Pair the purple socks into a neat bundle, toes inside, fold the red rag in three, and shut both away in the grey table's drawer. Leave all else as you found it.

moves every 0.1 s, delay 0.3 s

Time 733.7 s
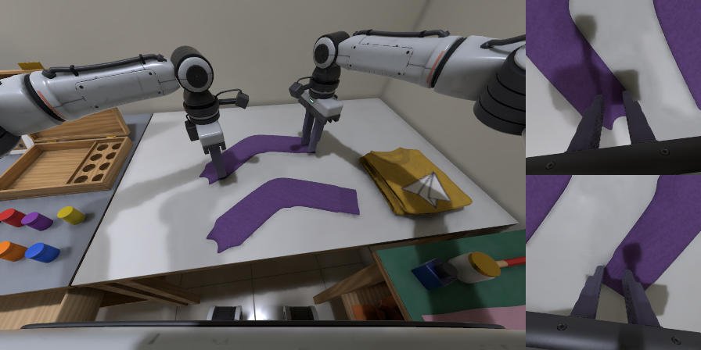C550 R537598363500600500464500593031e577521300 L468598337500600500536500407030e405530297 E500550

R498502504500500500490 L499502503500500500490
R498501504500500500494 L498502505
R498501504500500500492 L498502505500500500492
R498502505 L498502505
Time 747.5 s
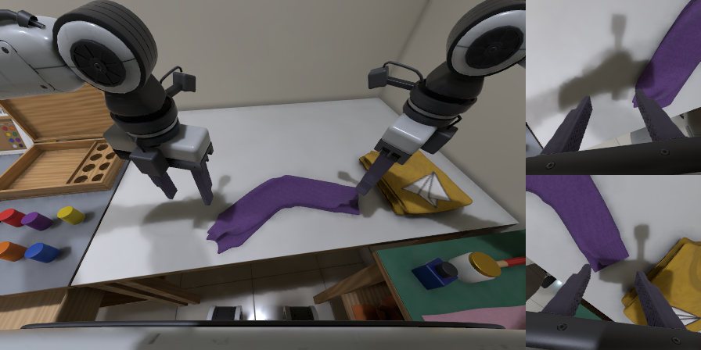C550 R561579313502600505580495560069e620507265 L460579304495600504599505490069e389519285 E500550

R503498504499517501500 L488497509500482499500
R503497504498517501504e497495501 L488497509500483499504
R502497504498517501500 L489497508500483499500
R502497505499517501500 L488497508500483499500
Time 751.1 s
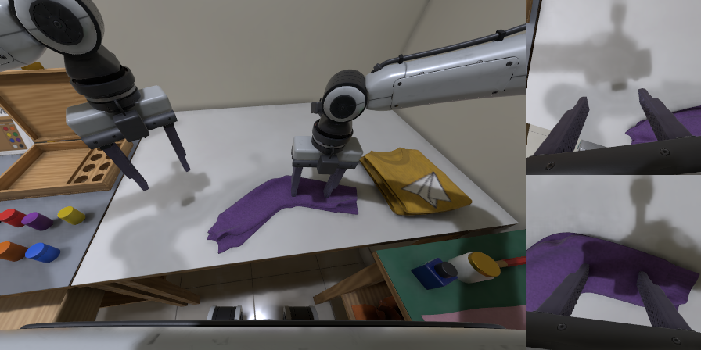C550 R531600318500600500600500495066e595507289 L446576314500600500582500558079e381519278 E500550

R491502500500500500490
R491502500500500501490
R491502500500500500490
R491502500500500500490e490497503
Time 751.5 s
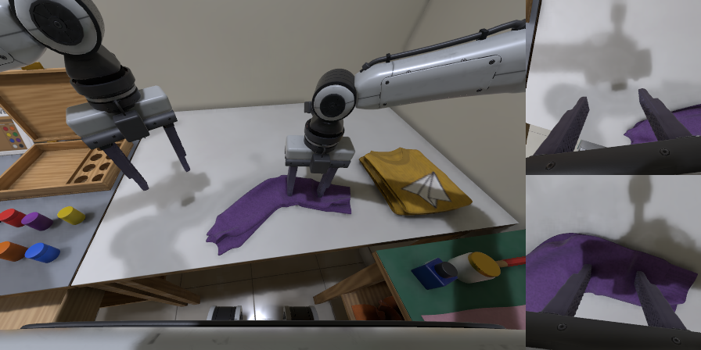C550 R527600319500600500600500495068e592507291 L446576314500600500582500558079e381519278 E500550

R491502500500500500490
R495502500500500500490
R498502499500500501490
R499502499500500501490
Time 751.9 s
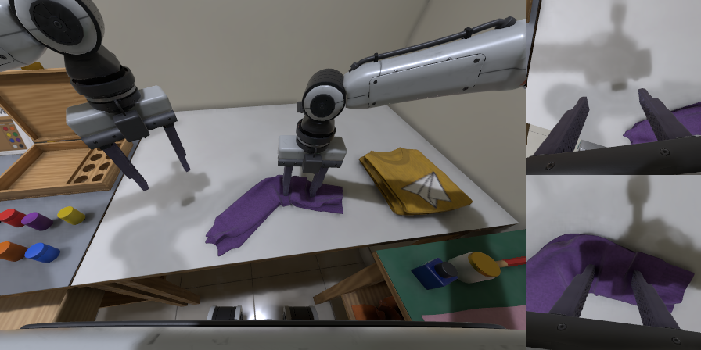C550 R523600319500600500600500494054e588506292 L446576314500600500582500558079e381519278 E500550

R499502499499500500490
hold
R500502500500500500490
R500502500500500500490
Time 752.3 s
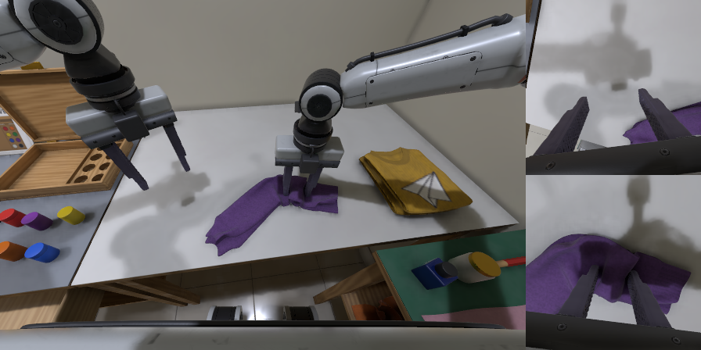C550 R522600319500600501600500494047e587506292 L446576314500600500582500558079e381519278 E500550

R500502500500500500490
R500502499500500500490
R500502499500500500490
R500502500499500500490
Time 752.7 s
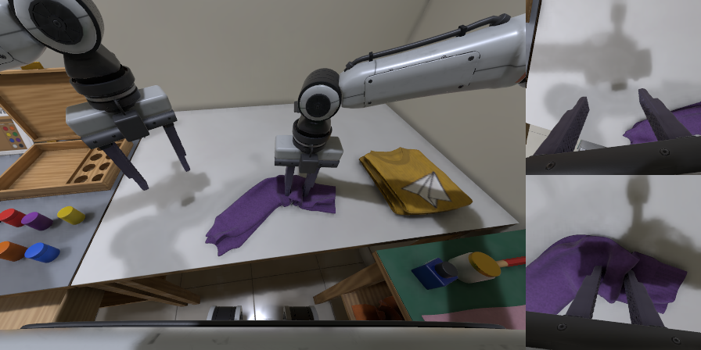C550 R522600319500600500600500495028e587506293 L446576314500600500582500558079e381519278 E500550

R500502500499500500490
R500502499500500500490
R501502499500500500491
R501503500500500500491
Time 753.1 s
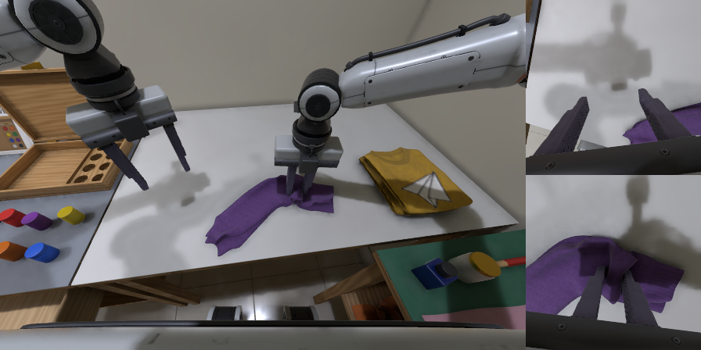C550 R522600319500600500600500495025e587506293 L446576314500600500582500558079e381519278 E500550

R501503500499500500491
R501502499499500500494
R501502500500500500494
R500502500500500500494
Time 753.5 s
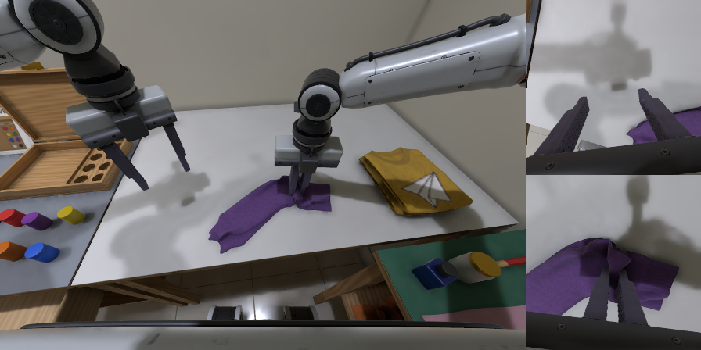C550 R522600319500600501600500495012e587506293 L446576314500600500582500558079e381519278 E500550

R500500499
R499495499
R496487499
R493478500
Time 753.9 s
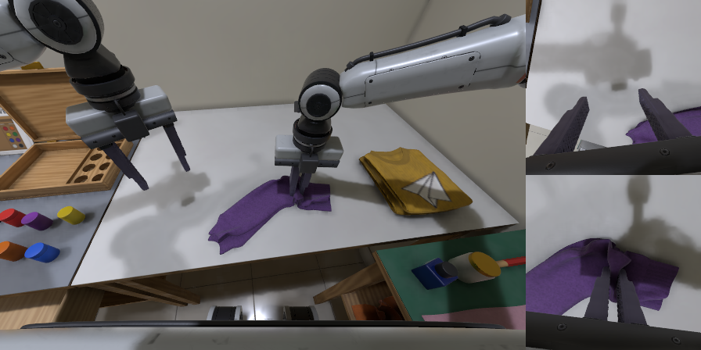C550 R522599319500600500600500495011e587506293 L446576314500600500582500558079e381519278 E500550

R490472500500499501500
R486470498499499504500
R483471498499500507500e502491495
R481472498499500509500e504493495
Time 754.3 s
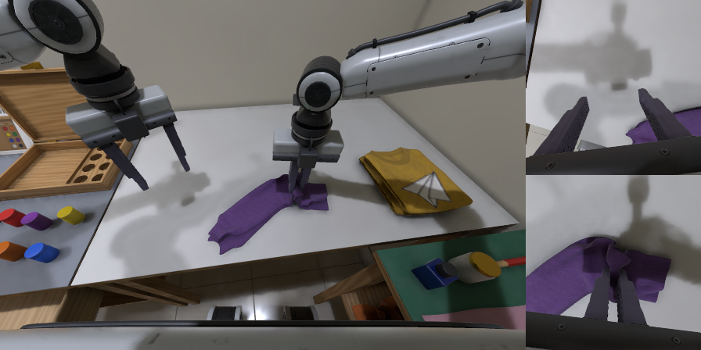C550 R520594319500600500600500494011e587504292 L446576314500600500582500558079e381519278 E500550

R479474498499500511500e507498496
R478478497498500512500e509502497
R479483497498500514500e510505498
R479488498498500514500
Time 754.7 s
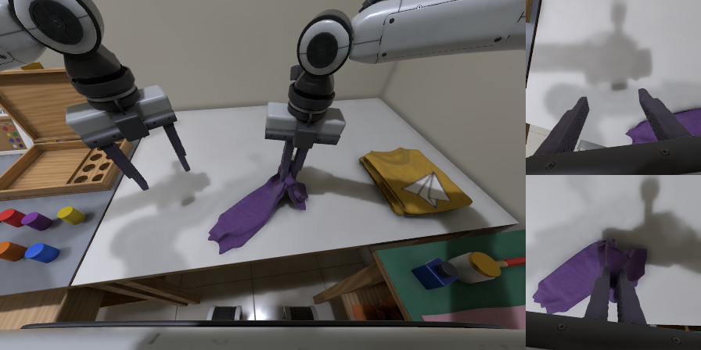C550 R513581318491600499599509495011e587500290 L446576314500600500582500558079e381519278 E500550

R483491498499500513500
R487494499499500509500
R493497499499500505500
hold
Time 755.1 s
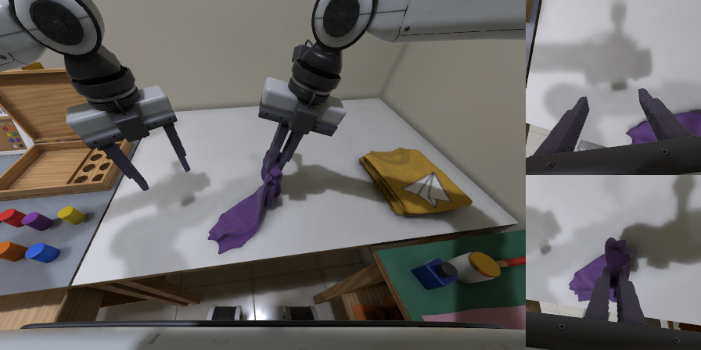C550 R503573317472596497596528494011e591502289 L446576314500600500582500558079e381519278 E500550

R500500499500500501500
hold
R500500500
hold
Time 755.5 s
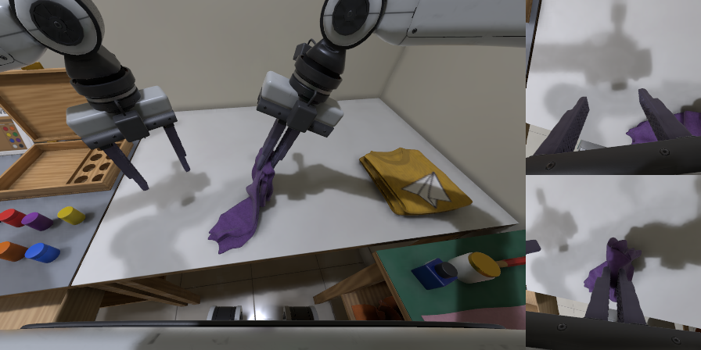C550 R500572316463593496593537494010e594504289 L446576314500600500582500558079e381519278 E500550

hold
R500503500500500503500
R500507500500500506500
R501512500499500509500
